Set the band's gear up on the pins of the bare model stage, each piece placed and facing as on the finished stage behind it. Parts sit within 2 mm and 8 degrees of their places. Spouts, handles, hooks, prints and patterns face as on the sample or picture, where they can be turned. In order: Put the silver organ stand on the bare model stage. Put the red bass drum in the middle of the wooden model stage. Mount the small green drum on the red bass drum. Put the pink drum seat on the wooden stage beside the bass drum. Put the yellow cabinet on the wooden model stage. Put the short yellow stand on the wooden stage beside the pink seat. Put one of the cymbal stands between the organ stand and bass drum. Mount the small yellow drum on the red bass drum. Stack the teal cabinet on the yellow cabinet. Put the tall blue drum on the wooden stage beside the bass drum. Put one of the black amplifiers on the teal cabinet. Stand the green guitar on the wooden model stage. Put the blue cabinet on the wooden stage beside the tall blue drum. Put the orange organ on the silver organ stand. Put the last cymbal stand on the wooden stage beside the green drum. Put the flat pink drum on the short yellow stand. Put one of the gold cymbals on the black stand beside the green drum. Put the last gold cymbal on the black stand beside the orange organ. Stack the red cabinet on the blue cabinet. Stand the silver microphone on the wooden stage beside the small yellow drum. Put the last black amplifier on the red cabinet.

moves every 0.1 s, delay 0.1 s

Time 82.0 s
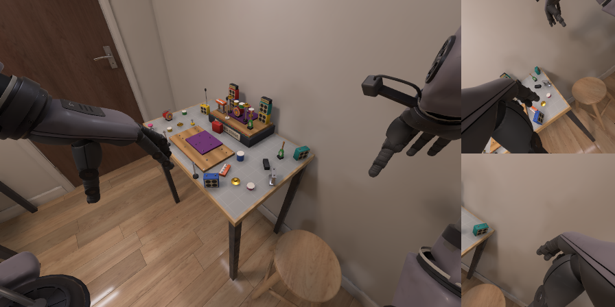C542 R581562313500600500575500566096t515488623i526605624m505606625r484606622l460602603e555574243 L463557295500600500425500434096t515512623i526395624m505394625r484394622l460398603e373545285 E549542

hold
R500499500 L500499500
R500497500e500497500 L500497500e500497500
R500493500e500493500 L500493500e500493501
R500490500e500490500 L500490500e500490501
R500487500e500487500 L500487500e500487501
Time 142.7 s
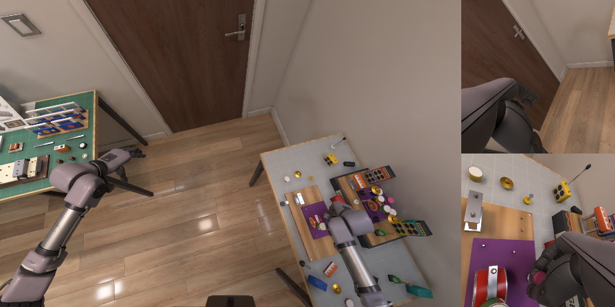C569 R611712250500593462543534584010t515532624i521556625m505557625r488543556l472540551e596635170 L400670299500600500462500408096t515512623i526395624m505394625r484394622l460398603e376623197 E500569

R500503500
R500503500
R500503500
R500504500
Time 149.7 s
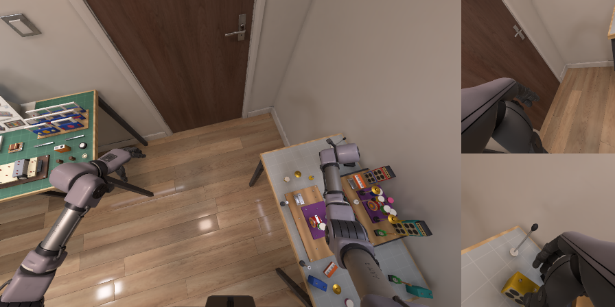C569 R632706323501600500588500548040t515519625i523574626m505574625r489540566l473538559e581642235 L400670299500600500462500408096t515512623i526395624m505394625r484394622l460398603e376623197 E500569

R500527499t500502500i500498500m500499500
R499527500t500505500i499494500m500495500
R499518501t500505500
R500511500t500505500i499494500m500495500
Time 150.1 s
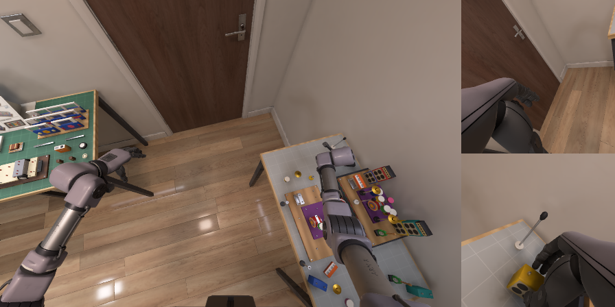C569 R632715322500600500588500548034t515522625i523570626m505571625r489540566l473538559e580641239 L400670299500600500462500408096t515512623i526395624m505394625r484394622l460398603e376623197 E500569

R500507499t500505500i499494500m500495500
R500503500t500505500i499494500m500495500
Rt500500499i500499500m500495500
Rt500503499i500497499m500499500
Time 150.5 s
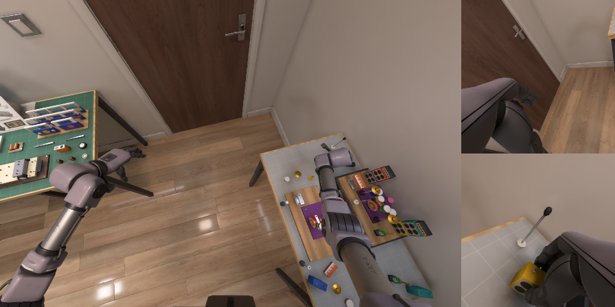C569 R632717323501600500588500548025t515525625i522565626m505566625r489540566l473538559e579641241 L400670299500600500462500408096t515512623i526395624m505394625r484394622l460398603e376623197 E500569

Rt501509498i500495498m500498499r500500499l500500499
Rt501515497i499493498m500497498r500500497l500500497
Rt501516496i499493498m500495498
Rr500500497l500500498
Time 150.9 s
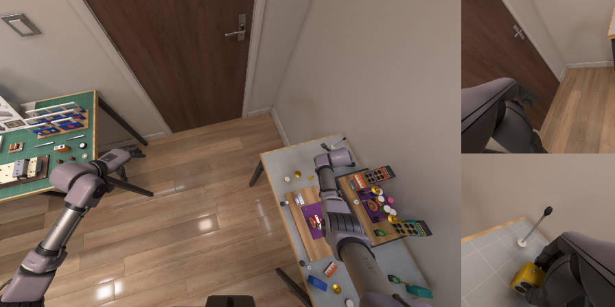C569 R632718322501600500588500548024t515526624i522565625m505565625r489540564l473538557e579641241 L400670299500600500462500408096t515512623i526395624m505394625r484394622l460398603e376623197 E500569

Rt502514497i499492498r500500497l500500498
R500498500l500500498
R500487500r500500497l500500498
R501473500
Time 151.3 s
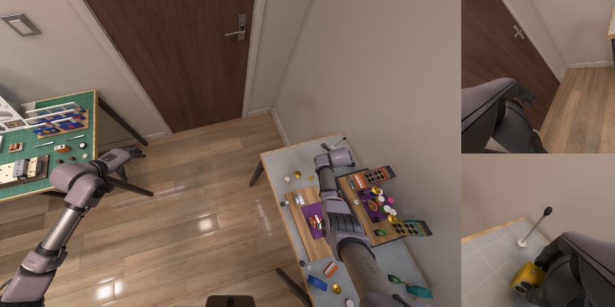C569 R632717322501600500588500548023t515527624i522565626m505565625r489540560l473538555e579641240 L400670299500600500462500408096t515512623i526395624m505394625r484394622l460398603e376623197 E500569

R501459500m500494498r500501497l500501498
R500451500
R499456497500501501500
R499465490r500501499l500501498
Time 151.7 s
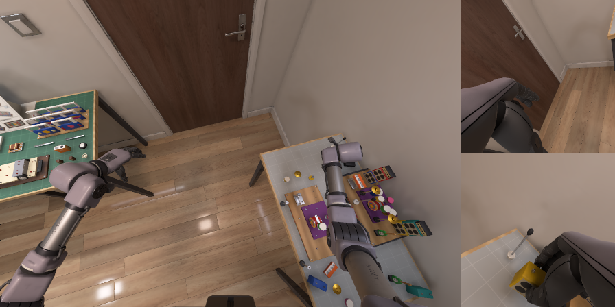C569 R632699322501600500588499548023t515527624i522565626m505565625r488541557l473539553e582643234 L400670299500600500462500408096t515512623i526395624m505394625r484394622l460398603e376623197 E500569

R497477475500502500500
R495487460500502500500
R493498449500503501500
R494503446499504500500
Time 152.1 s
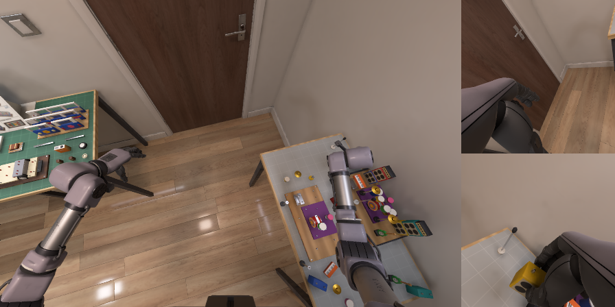C569 R630691310500600501589499546023t515527624i522565626m505565625r488542556l472540551e588645221 L400670299500600500462500408096t515512623i526395624m505394625r484394622l460398603e376623197 E500569

R494506447499504500500
R493507446500504501500
R494507445500504501500
R494507446500504500500
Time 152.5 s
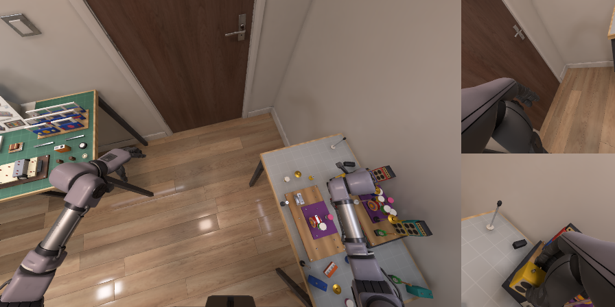C569 R627693287500600500592500540023t515527624i522565626m505565625r488542556l472540551e593644197 L400670299500600500462500408096t515512623i526395624m505394625r484394622l460398603e376623197 E500569

R493507446500503500500
R493507447500503501500
R494507446499504501500
R494507448499504500500
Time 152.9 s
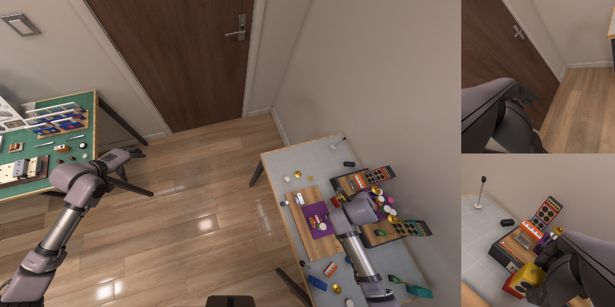C569 R624696264500600501593500535023t515527624i522565626m505565625r488542556l472540551e599636175 L400670299500600500462500408096t515512623i526395624m505394625r484394622l460398603e376623197 E500569

R493507447500504500500
R493507445500504500500
R494508447500503500500
R493512449500503501500
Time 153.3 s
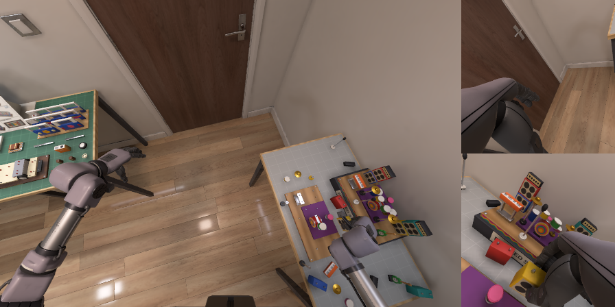C569 R621699241501600501595499530023t515527624i522565626m505565625r488542556l472540551e601624158 L400670299500600500462500408096t515512623i526395624m505394625r484394622l460398603e376623197 E500569

R494517454499503501500
R495522463499503500500
R497524479
R498522492
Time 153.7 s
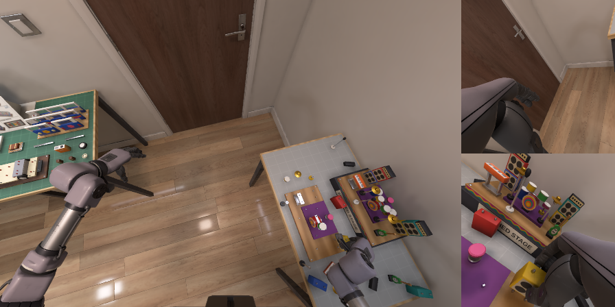C569 R619707223500600500597500526023t515527624i522565626m505565625r488542556l472540551e596617146 L400670299500600500462500408096t515512623i526395624m505394625r484394622l460398603e376623197 E500569

R500514499500500501500
hold
hold
hold
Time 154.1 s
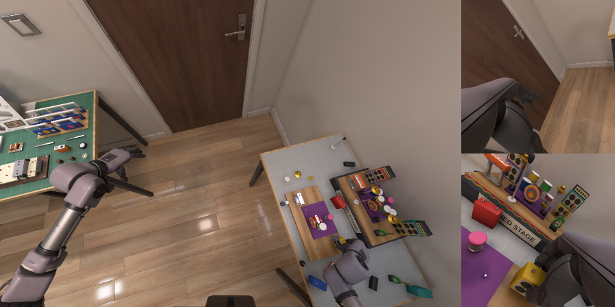C569 R619711222500600500597500526023t515527624i522565626m505565625r488542556l472540551e591621146 L400670299500600500462500408096t515512623i526395624m505394625r484394622l460398603e376623197 E500569

hold
R500500500500501500500t503514497r500501499l500501500
R501501500500502500500
R500503501
R500504500
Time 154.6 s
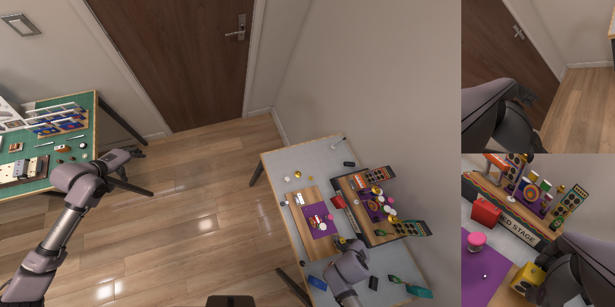C569 R619712222500600500597500525023t516527625i522565626m505565625r488543555l472540551e591621146 L400670299500600500462500408096t515512623i526395624m505394625r484394622l460398603e376623197 E500569

R500504500
R501504500
R500504500
R500503500
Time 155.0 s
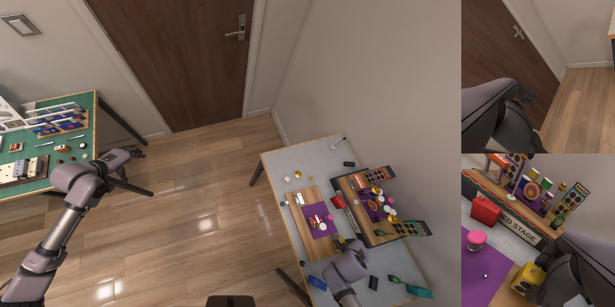C569 R619713223500600500597500524023t516527625i522565626m505565625r488543555l472541551e590622147 L400670299500600500462500408096t515512623i526395624m505394625r484394622l460398603e376623197 E500569

hold
hold
hold
Rt501507498i500496499m500497499
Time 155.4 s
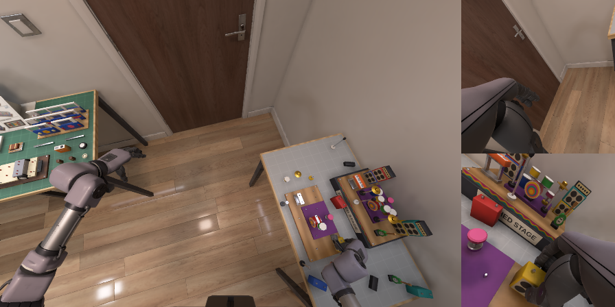C569 R619714223500600500597500524023t516527625i522565626m505565625r488543555l472541551e589623147 L400670299500600500462500408096t515512623i526395624m505394625r484394622l460398603e376623197 E500569

Rt500499500i500499500m500499500
Ri500501500m500501500
hold
Rt501500500i500501500m500501500
Rt500499500i500502500m500502500
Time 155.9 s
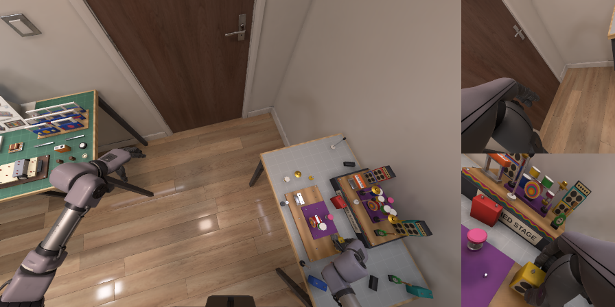C569 R619714222500600500597500524027t515524625i522566626m505566625r488543555l472541551e589623147 L400670299500600500462500408096t515512623i526395624m505394625r484394622l460398603e376623197 E500569

Rt500495500i500505500m500505500r500500501
R500498500t500493500i501508500m500508500r500498505l500498504
R500488501t500495500i501507500r500499505l500499504
R499478503r500499505l500499504
R498477513500498499500r500499505l500499504
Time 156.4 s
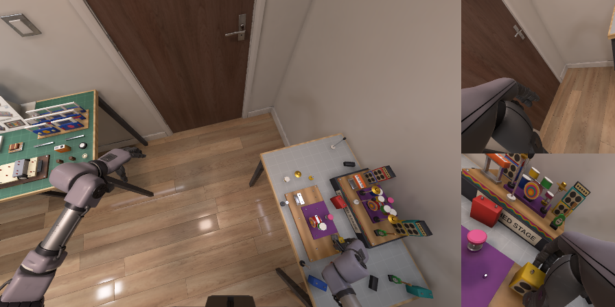C569 R619712223499600500597501524040t515518625i523574626m505574625r488542559l473539554e591621146 L400670299500600500462500408096t515512623i526395624m505394625r484394622l460398603e376623197 E500569

R495483526500496500500r500499505l500499504
R492490540500495500500t500501500r500499504l500499503
R491497548500494500500
R489503551500493500500
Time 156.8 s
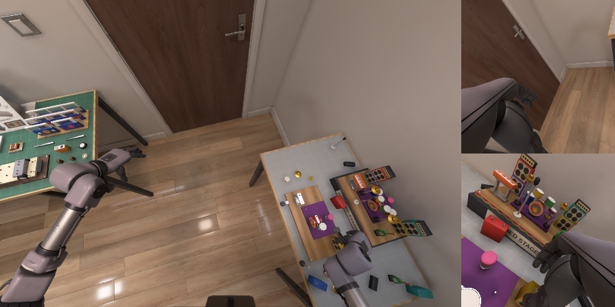C569 R617704233500600500596500529042t515518625i523575626m505575625r489541565l473538559e593623150 L401670299500600500462500408096t515512623i526395624m505394625r484394622l460398603e376623197 E500569

R490506550500493500500
R490507551500493500500
R490506550500493500500
R490506551501493500500
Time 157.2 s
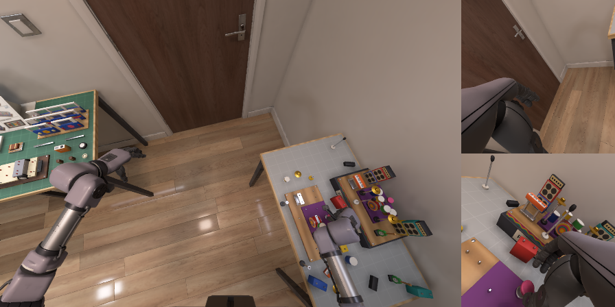C569 R613706254500600500592500538041t515519625i523575626m505575625r489540566l473538559e584639165 L400670299500600500462500408096t515512623i526395624m505394625r484394622l460398603e376623197 E500569

R490507550501493499500
R490507550500493499500
R490506550500494500500
R490506550501494500500
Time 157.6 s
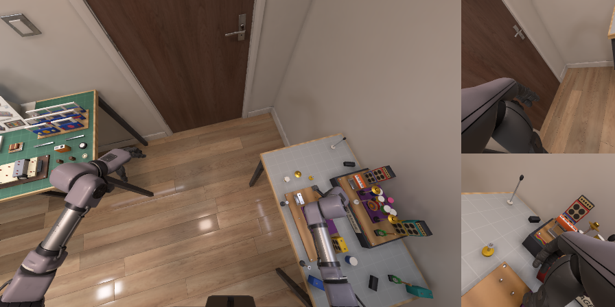C569 R609709276500600500588500548041t515519625i523575626m505575625r489540566l473538559e575649184 L400670299500600500462500408096t515512623i526395624m505394625r484394622l460398603e376623197 E500569

R491506547501494500500
R492505538500495500500
R495503528500496500500
R497502514
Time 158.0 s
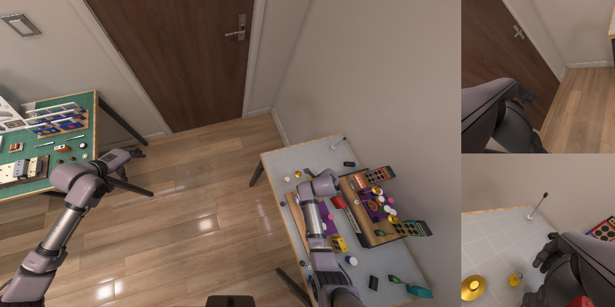C569 R605712296500600500583500555041t515519625i523575626m505575625r489540566l473538559e569652202 L400670299500600500462500408096t515512623i526395624m505394625r484394622l460398603e376623197 E500569

hold
hold
hold
R500515500
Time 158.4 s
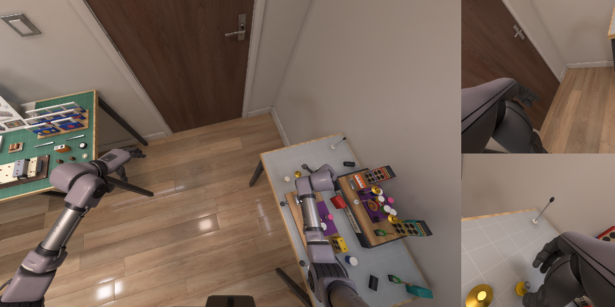C569 R604712299500600500582500557041t515519625i523575626m505575625r489540566l473538559e568653206 L400670299500600500462500408096t515512623i526395624m505394625r484394622l460398603e376623197 E500569

R500529500t500503500i500497500m500498500
R499529499t500506500i499493500m500495500
R500520500t500506500m500495500
R500512500t500506500i499493500m500495500
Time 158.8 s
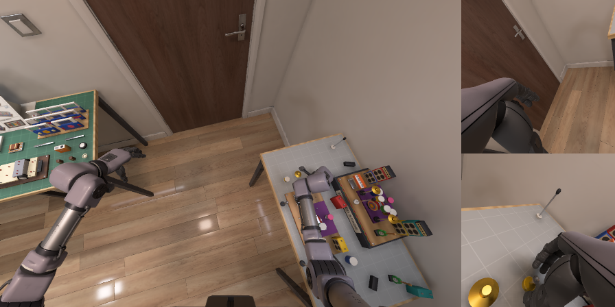C569 R604721299500600500582500557036t515522625i523572626m505573625r489540566l473538559e567653208 L400670299500600500462500408096t515512623i526395624m505394625r484394622l460398603e376623197 E500569

R500507500t499506500i499493500m500495500
Rt499506500i499493500m500495500
Rt500507499i499493499m500495500
R500502499t500508499i499493499m500495500
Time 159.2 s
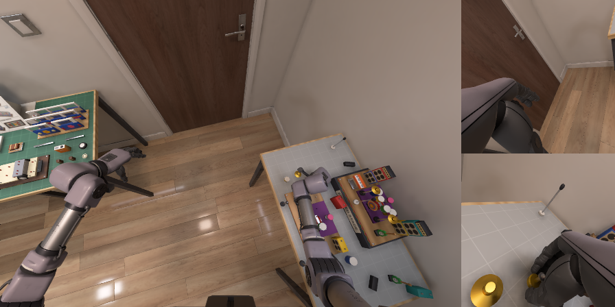C569 R604724300500600500582500557023t515526625i522563626m505566625r489540566l473538559e567653209 L400670299500600500462500408096t515512623i526395624m505394625r484394622l460398603e376623197 E500569

Rt501504499i500498499m500495500
Rm500494500
Rt501507498i500496499m500498499
Rt501513497i499494499m500497498r500500498l500500499
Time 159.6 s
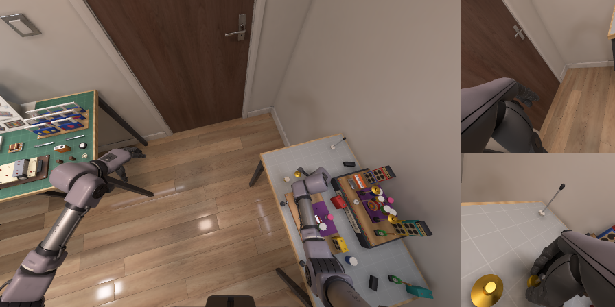C569 R604724299500600500582500557019t515527625i522560625m505561626r489540566l473538559e566653209 L400670299500600500462500408096t515512623i526395624m505394625r484394622l460398603e376623197 E500569

Rt501518495i499492498m500496497r500500497l500500497
R500500498m500495497r500500497
R501491494r500500497l500500498
R501481487t502515496i499492497m500493497r500500497l500500498
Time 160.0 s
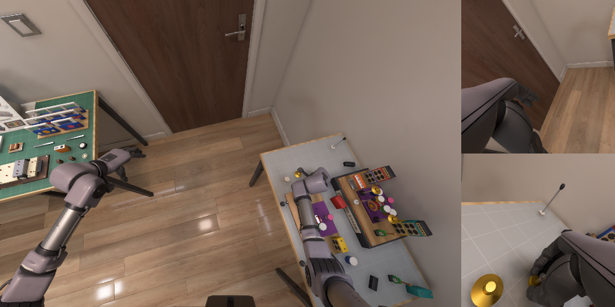C569 R604724299500600500582500557016t514529624i522559626m505562625r489540563l473538557e566653208 L400670299500600500462500408096t515512623i526395624m505394625r484394622l460398603e376623197 E500569

R503475474r500500497l500500498
R504474462
R504477454r500501497l500501498
R504480451
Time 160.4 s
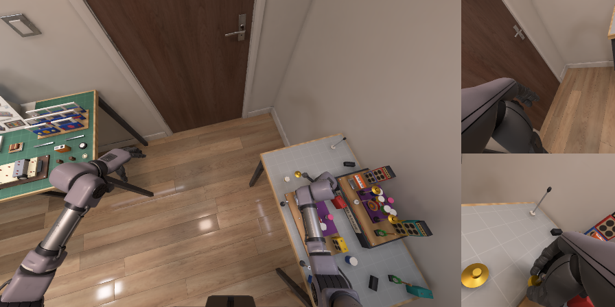C569 R605715289500600501582499557016t514529624i522559625m505562625r489540560l473538554e570652195 L400670299500600500462500408096t515512623i526395624m505394625r484394622l460398603e376623197 E500569

R504482450
R504483451r500501498l500501498
R504484451
R504484451
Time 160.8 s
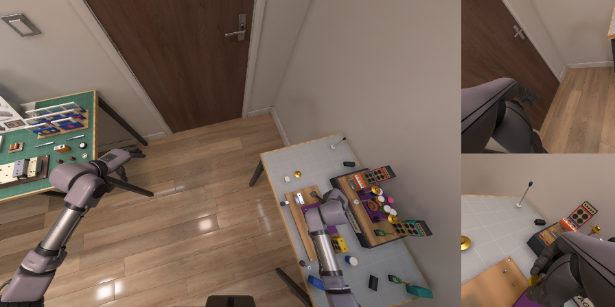C569 R606707268500600501582499557016t514529624i522559625m505562625r488542557l473539552e577645173 L400670299500600500462500408096t515512623i526395624m505394625r484394622l460398603e376623197 E500569

R505486451
R504490451
R504498458
R502508469
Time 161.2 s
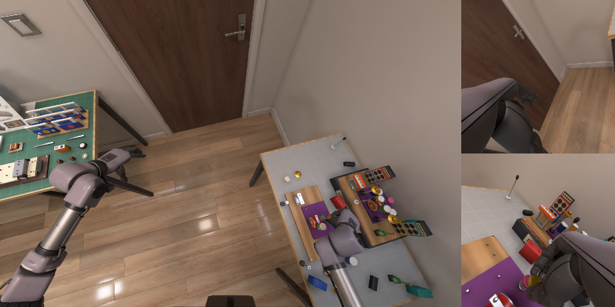C569 R608701247500600500582499557016t514529624i522559625m505562625r488542556l472539551e587630153 L400670299500600500462500408096t515512623i526395624m505394625r484394622l460398603e376623197 E500569

R501522482
R500533493
R500532500
R500525501
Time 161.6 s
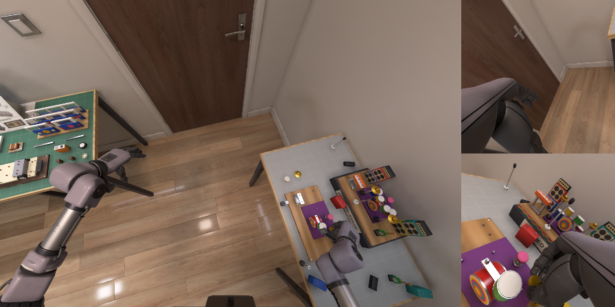C569 R609709238500600500582500557016t514529624i522559625m505562625r488542556l472539551e585627149 L400670299500600500462500408096t515512623i526395624m505394625r484394622l460398603e376623197 E500569

R500514500
hold
hold
hold
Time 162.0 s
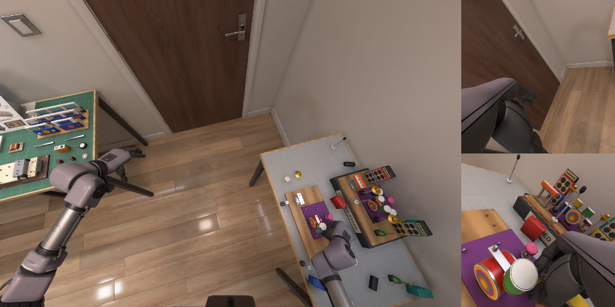C569 R609716238500600500582500557016t514529624i522559625m505562625r488542556l472539551e582631151 L400670299500600500462500408096t515512623i526395624m505394625r484394622l460398603e376623197 E500569

R500501501
R499502502
R499503502
R500504501
R500504500
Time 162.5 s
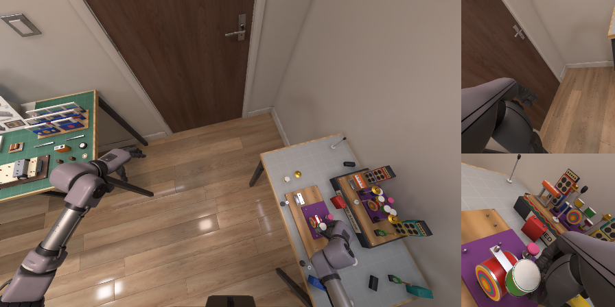C569 R608716239500600500582500557016t514529624i522559625m505562625r488542556l472539551e581632152 L400670299500600500462500408096t515512623i526395624m505394625r484394622l460398603e376623197 E500569

R500504500
R500504500
R501504500
hold
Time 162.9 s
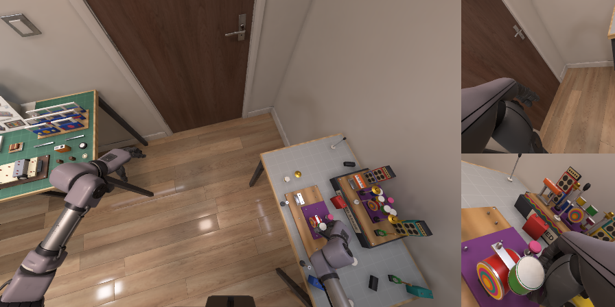C569 R608718239500600500583500557016t514529625i521559625m505561625r488542556l472539551e580632152 L400670299500600500462500408096t515512623i526395624m505394625r484394622l460398603e376623197 E500569

R500500500t503516496r500501500l500501499
hold
hold
hold
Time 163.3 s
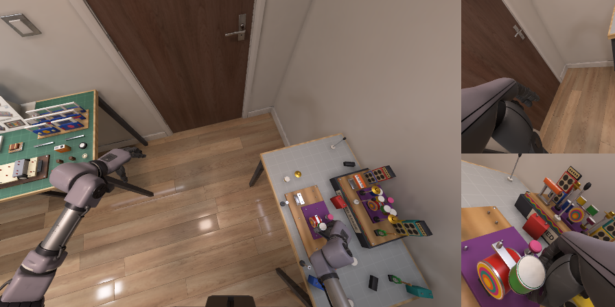C569 R608718239500600500582500557016t515529625i521559625m505561625r488543556l472540550e580632152 L400670299500600500462500408096t515512623i526395624m505394625r484394622l460398603e376623197 E500569

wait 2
Rt502513497i499494498m500495498
Rt501506499i500497499m500498499
Rt500499500i500501500m500501500
hold
Ri500501500m500501500
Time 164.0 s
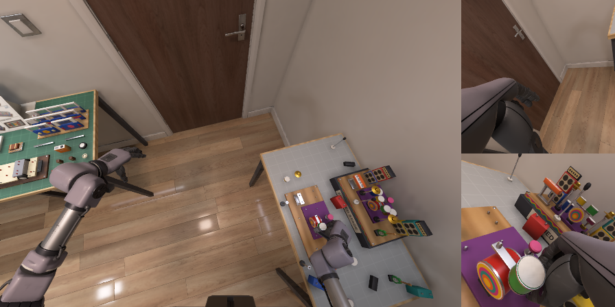C569 R608718239500600500582500557018t515528625i522560625m505562625r488543556l472540550e580632152 L400670299500600500462500408096t515512623i526395624m505394625r484394622l460398603e376623197 E500569

Rt500499500m500501500
Rt500498500i500502500m500502500
Rt500494500i501507500m500506500r500499502l500499502
Rt501491499i501511500m500509500r500499505l501498505
